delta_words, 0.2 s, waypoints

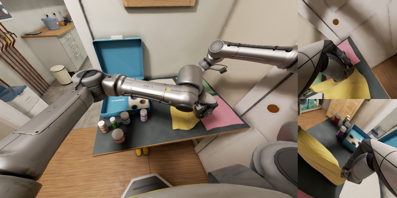R 229 400 468, -2 100 0, -99 -2 -17, 0, tips 16 33 134, 19 49 134, 7 49 135, -12 52 131. L 242 394 273, 1 100 0, -99 1 -17, 0, tips 18 -45 132, 25 -60 135, 6 -49 133, -12 -52 132. Base. Head -12 46. Camera 541, 0 72 69, 100 0 0

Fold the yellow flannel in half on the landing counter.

R right 8 down 19 away 1 tipaway 0t502522492i502491496m499496497r500500500 L right 10 down 17 away 1 tipaway 0t501486495i498512496m500503498r500499500 B500500500
